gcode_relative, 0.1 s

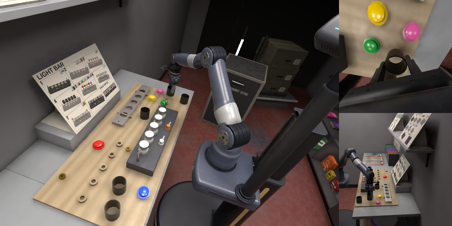R 451 -436 89, 0 0 -100, 50 -87 0, 55. Base. Camera 266 674 795, 11 -77 -63, -95 -28 17

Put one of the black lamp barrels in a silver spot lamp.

G91 G1 X-0.9 Y10.2 Z18.8 A0.0 B0.0 C0.0 S45.1
